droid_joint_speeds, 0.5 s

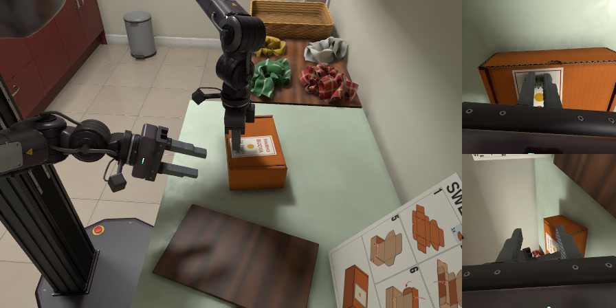R joints -22 40 -54 115 57 -13 -71, 386 -165 164, 94 1 -34, -34 0 -94, 50. L joints 67 4 -99 61 -68 -16 139, 483 -16 86, 4 0 -100, 13 99 0, 12. Torso joints 906. Base. Camera 421 -656 641, 6 73 -68, 100 -6 1

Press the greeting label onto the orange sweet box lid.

[0.00, 0.00, 0.00, 0.00, 0.00, 0.00, 0.00, 0.54, 0.01, 0.00, 0.01, 0.01, -0.03, 0.00, 0.01, 0.62, 0.000, 0.000, 0.000, 0.000]
